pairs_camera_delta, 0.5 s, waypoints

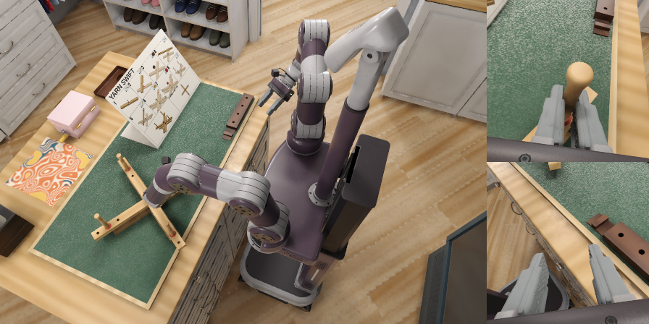R 89 -219 1365, -62 73 27, -60 -67 43, 46. L -221 27 1276, 27 -37 89, 95 25 -19, 13. Base. Camera 1214, -3 -51 -86

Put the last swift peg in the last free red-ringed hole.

R: position x=+0 y=+0 z=+0 | L: position x=-14 y=+16 z=-43 grip=+21 | base forward=+0 left=+0 turn_left=+0.0
